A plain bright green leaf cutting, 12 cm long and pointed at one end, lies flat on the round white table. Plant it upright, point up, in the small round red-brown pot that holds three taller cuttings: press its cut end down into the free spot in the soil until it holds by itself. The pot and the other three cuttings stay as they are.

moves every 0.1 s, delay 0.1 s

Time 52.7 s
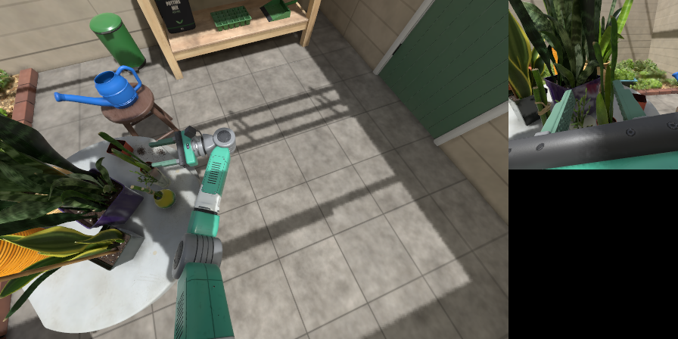C569 R420622312403494476478479595066e465620240

R511496502e509502502
R506498501e505501501
hold
hold
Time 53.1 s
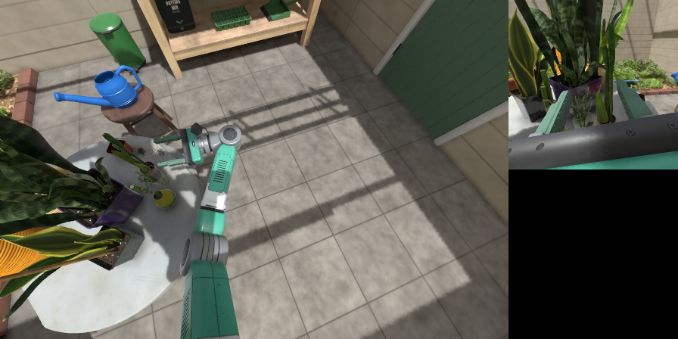C569 R424620312403494475477479595066e468621241

hold
hold
hold
hold
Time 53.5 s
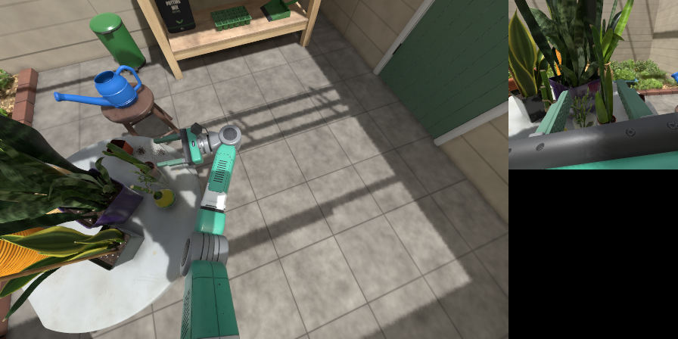C569 R424620312403494475477479595066e468621241

hold
hold
hold
R495492499
R489484498
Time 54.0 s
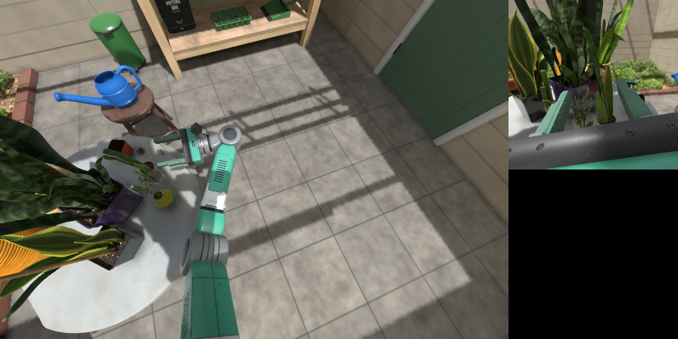C569 R424620312403494475477479595066e468621241

R482475496
R480471495
R482474496
R485478497e492498497
